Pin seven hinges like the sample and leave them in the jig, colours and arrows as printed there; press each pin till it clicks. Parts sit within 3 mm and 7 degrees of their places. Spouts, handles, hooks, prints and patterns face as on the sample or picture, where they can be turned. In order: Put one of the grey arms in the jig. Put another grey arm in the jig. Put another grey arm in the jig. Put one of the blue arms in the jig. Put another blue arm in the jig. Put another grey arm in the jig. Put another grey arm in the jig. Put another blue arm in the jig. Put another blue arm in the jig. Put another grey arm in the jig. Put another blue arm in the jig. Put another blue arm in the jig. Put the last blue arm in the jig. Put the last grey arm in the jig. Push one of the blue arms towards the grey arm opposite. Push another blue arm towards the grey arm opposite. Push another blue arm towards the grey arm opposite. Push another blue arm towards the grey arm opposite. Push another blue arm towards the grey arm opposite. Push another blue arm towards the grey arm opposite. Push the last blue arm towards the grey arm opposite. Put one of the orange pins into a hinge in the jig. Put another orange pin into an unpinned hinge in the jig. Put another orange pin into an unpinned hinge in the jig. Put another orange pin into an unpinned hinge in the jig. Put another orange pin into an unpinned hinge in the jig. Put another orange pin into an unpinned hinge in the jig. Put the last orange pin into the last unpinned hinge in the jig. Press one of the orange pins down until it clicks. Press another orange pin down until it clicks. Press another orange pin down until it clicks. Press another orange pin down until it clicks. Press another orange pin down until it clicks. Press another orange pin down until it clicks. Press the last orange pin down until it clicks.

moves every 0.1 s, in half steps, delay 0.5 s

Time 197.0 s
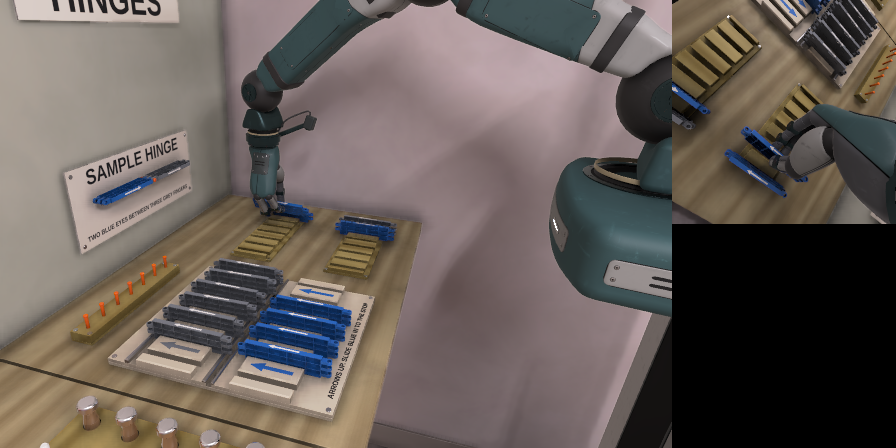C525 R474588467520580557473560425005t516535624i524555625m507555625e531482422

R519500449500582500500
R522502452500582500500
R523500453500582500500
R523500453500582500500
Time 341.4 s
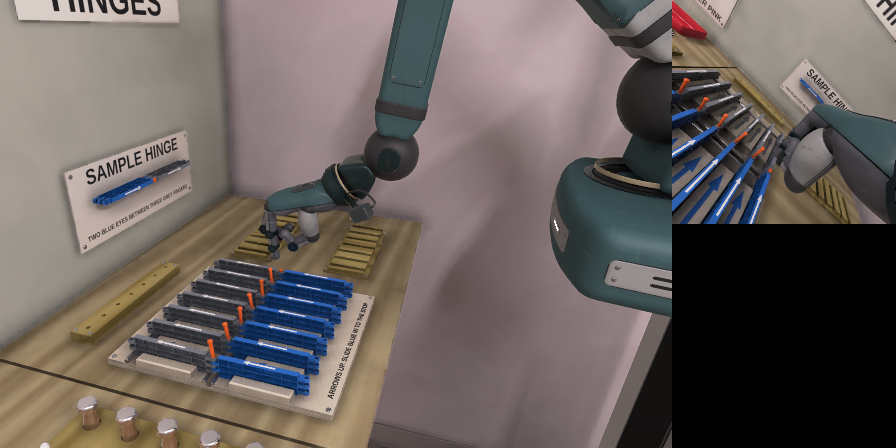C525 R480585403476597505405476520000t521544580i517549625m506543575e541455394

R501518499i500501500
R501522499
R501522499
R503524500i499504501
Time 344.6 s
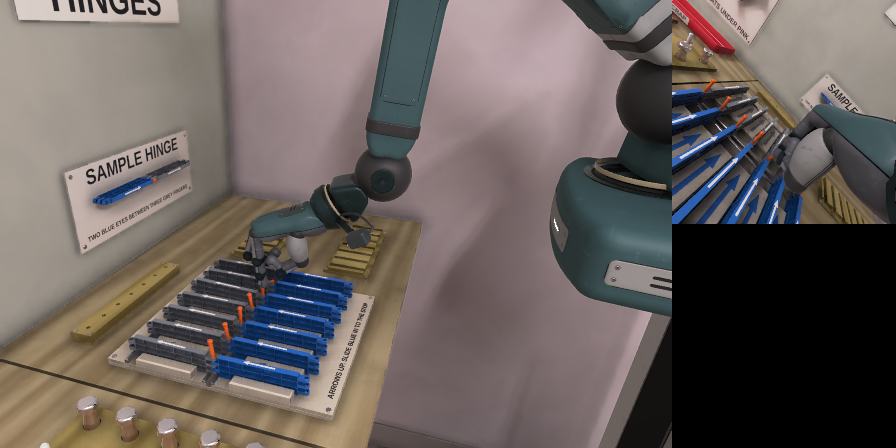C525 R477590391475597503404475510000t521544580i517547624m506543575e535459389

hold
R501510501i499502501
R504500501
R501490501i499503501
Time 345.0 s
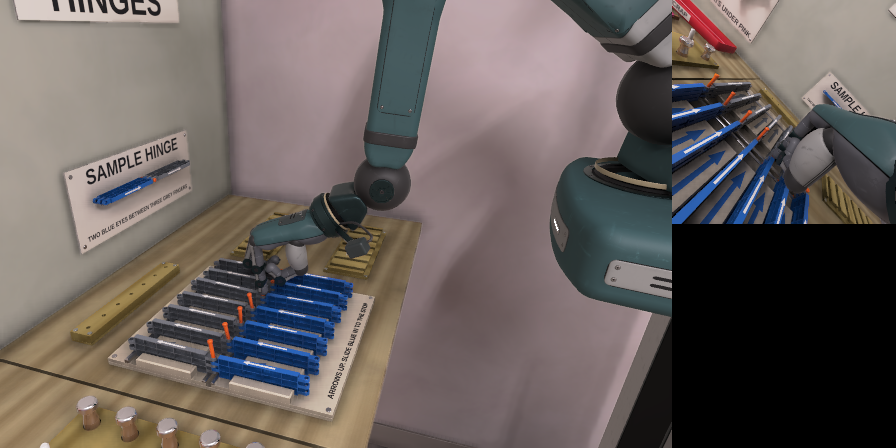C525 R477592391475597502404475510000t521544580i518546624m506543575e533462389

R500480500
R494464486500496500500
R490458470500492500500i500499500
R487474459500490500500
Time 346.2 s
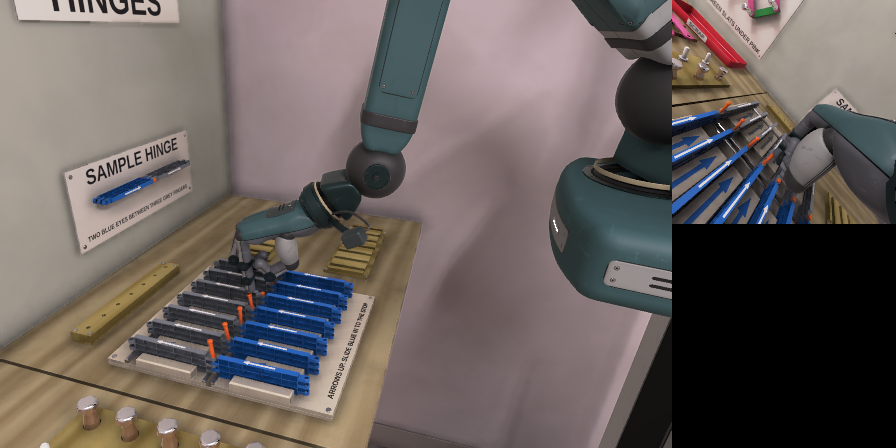C525 R474586382476597501403476503000t521544580i517548625m506543575e538457384

R500522500i500499500
R500522500i500501500
R500524500i500502501
R501522501i500501500
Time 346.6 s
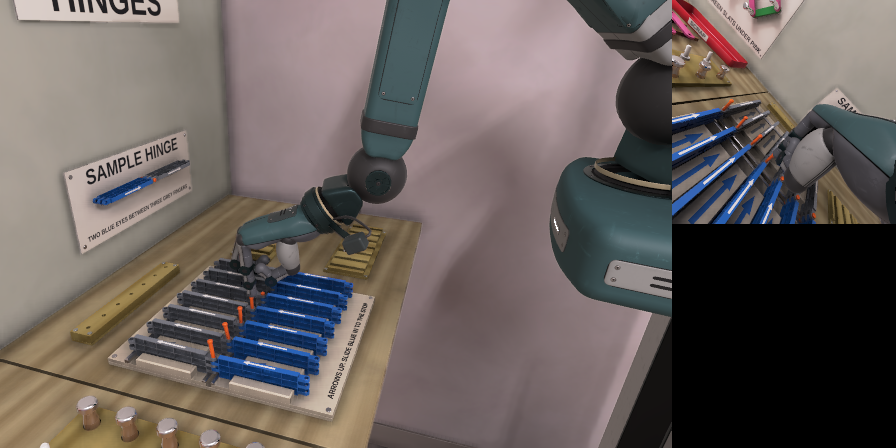C525 R475588382475597501403475504000t521544580i517547624m506543575e536458384

R503520500i500502501
hold
hold
R503510500i499502501
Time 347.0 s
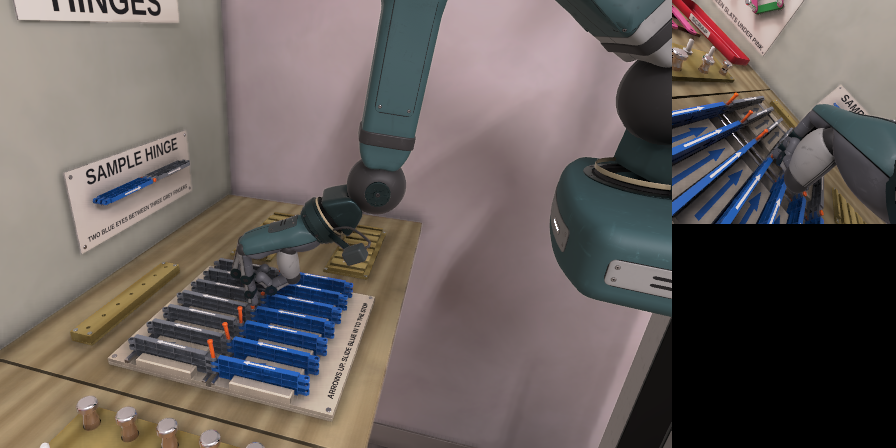C525 R474592382475597501403475504000t521544580i517546624m506543575e533461384

R503500500i499503501
R500490500i499503501
R500480497
R497464486500496500500i500501500
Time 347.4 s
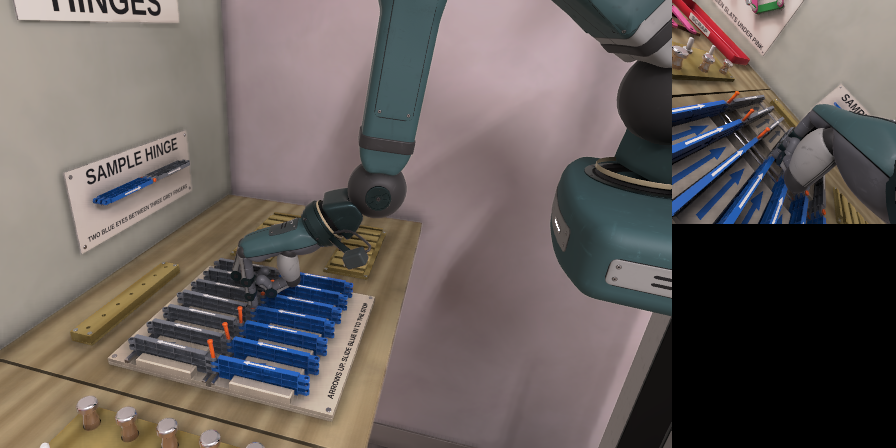C525 R475592382475597501403475504000t521544580i518546624m506543575e532462384

R491456472500492500500i500499500
R488476461500490500500
R488500461500490500500i500499500
R493512473
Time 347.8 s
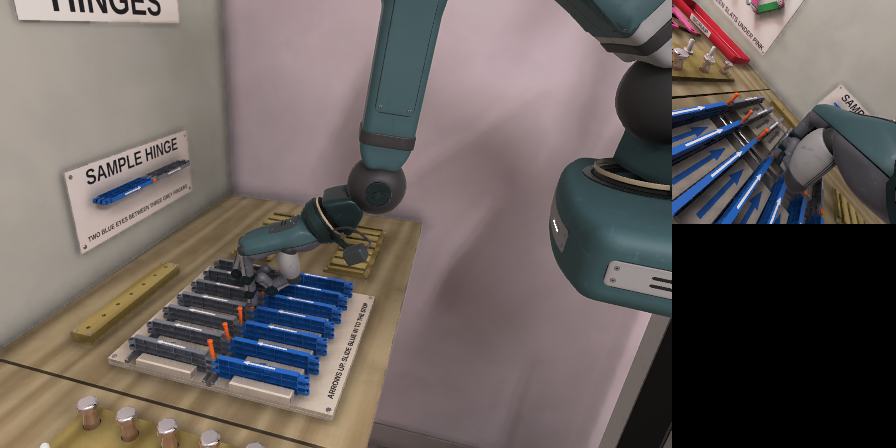C525 R475591382476597501403476504000t521544580i517549625m506543575e534461384

R497510489
R500510497
R500510500
R500514500
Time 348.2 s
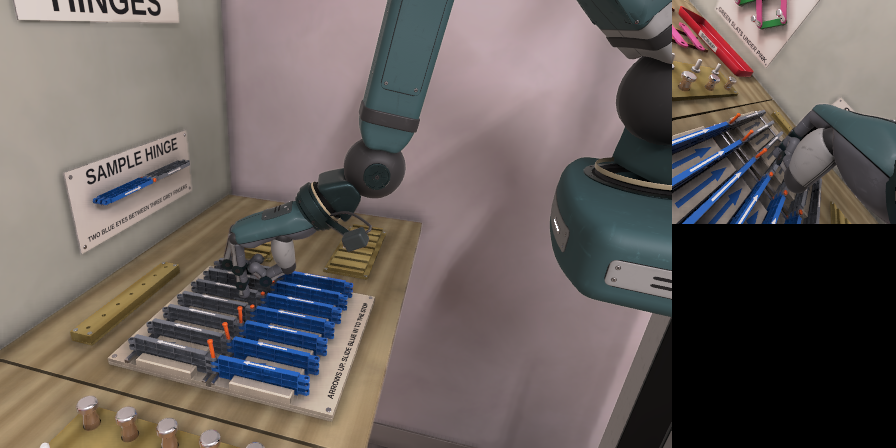C525 R473585376476597500403476498000t521544580i517549625m506543575e538456381

R501518499
R500522500
R500522500
R501524501
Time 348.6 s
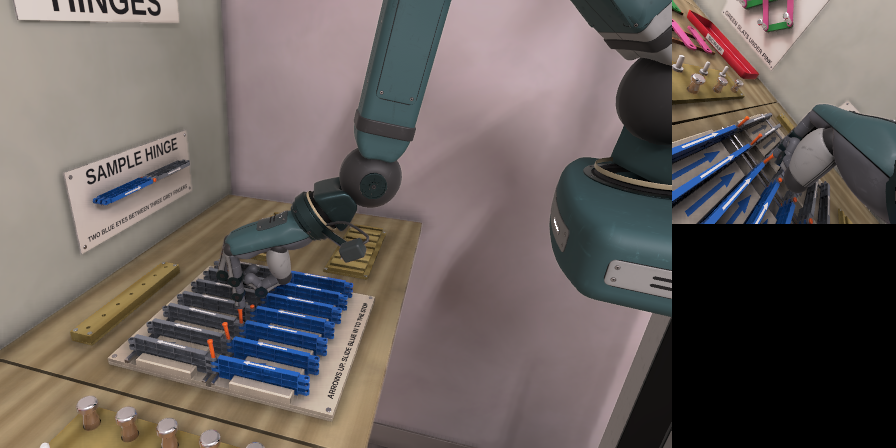C525 R472587374476597499403476497000t521544580i517548625m506543575e536458380

R500524500
R500522500
R501520501i500502501
hold
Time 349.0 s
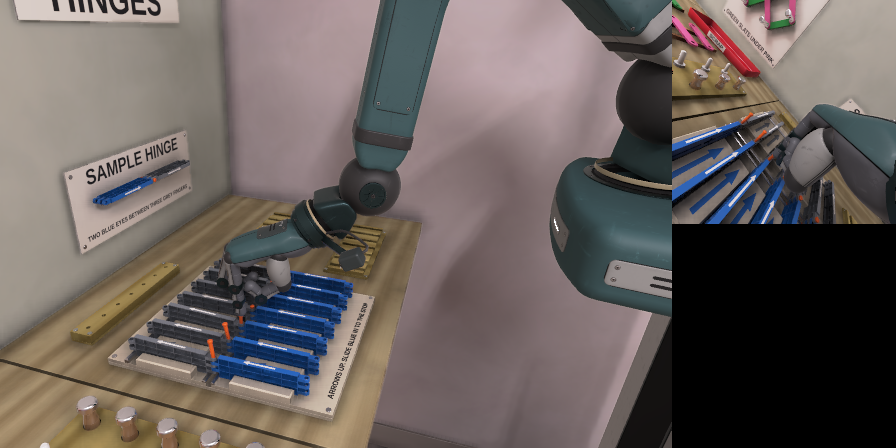C525 R472590374475597499403475497000t521544580i517547624m506543575e534460380

hold
R503510500
R503500500i499504501
R501490501
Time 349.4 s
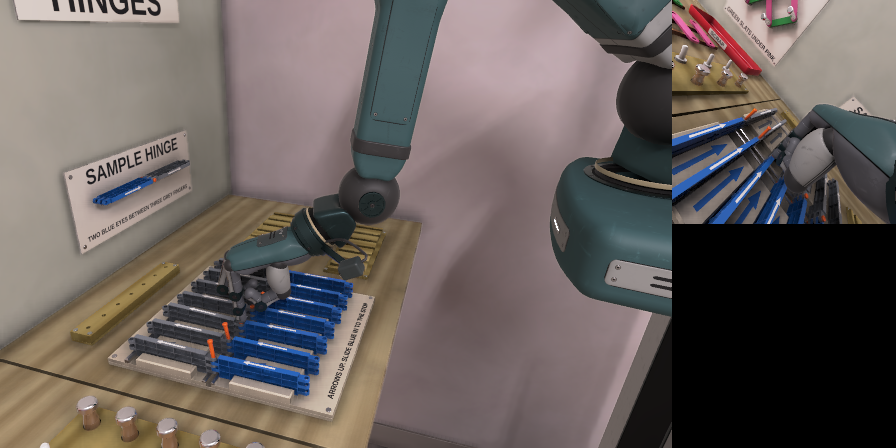C525 R472592374475597499403475497000t521544580i517546624m506543575e532463380

R500480497
R496464485500496500500
R490456470500494500500i500502501
R487476462500492500500
R485500461500492500500i500501500
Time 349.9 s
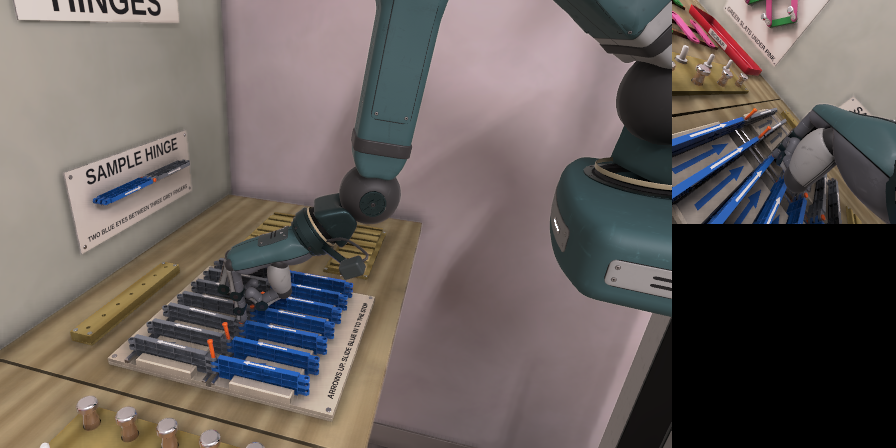C525 R472592374475597499403475497000t521544580i517547624m506543575e533462380

R490512473500494500500
R497510489
R503508497
R503510500i499503501
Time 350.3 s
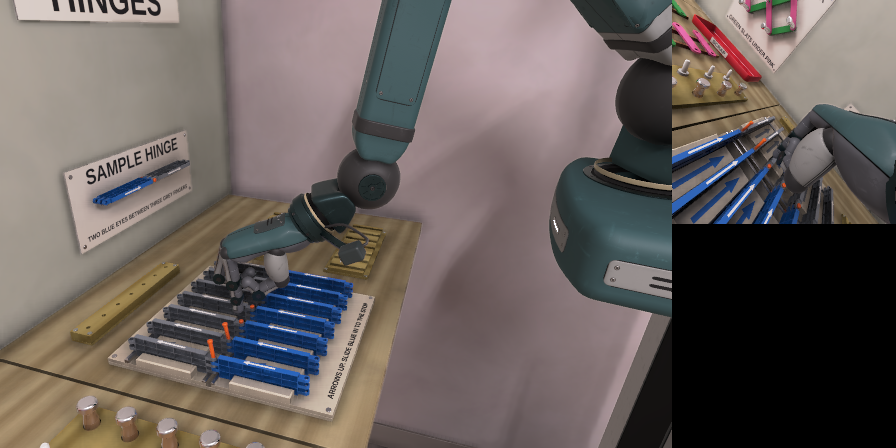C525 R471586371476597499403476494000t521544580i517547624m506543575e537457378

R503516500
R503522500
R501530501
R501538501
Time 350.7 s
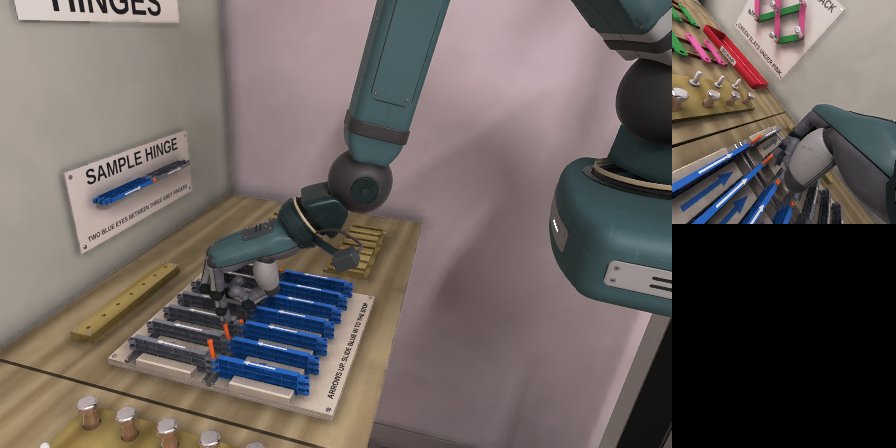C525 R469587365476597498403476490000t521544580i517548624m506543575e536458376

R503544503i500502501
R503548503i500502501
R503554503i500501500
R503560503i500501500
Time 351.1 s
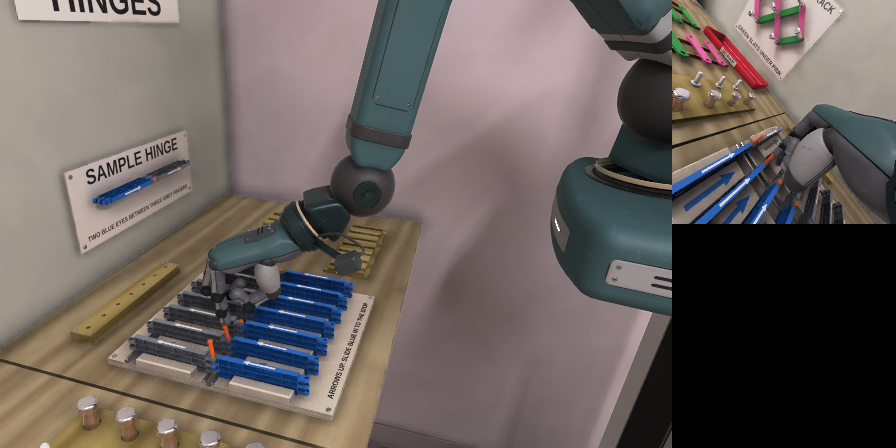C525 R470587365474597497404474490000t521544580i517549625m506543575e535459375

R494504500500500500500
R487496499i500499500
hold
Ri500500501
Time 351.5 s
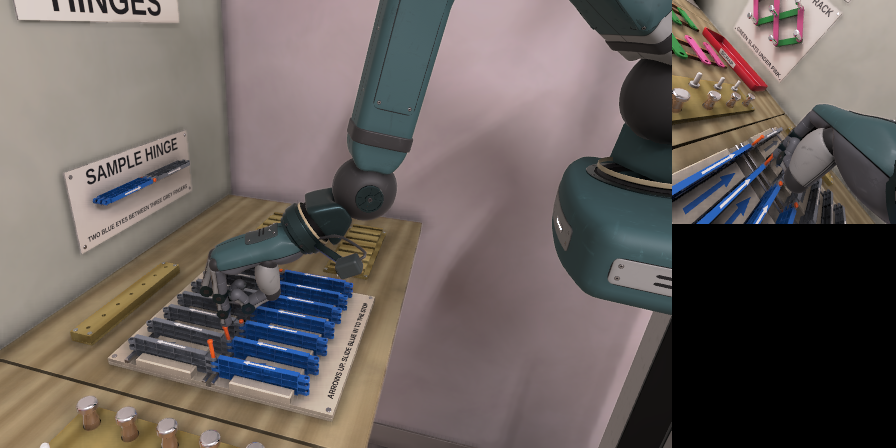C525 R469587365473596497404472491000t521544580i517547624m506543575e534460375

hold
hold
R506504503501500496500
R510510504503500491500
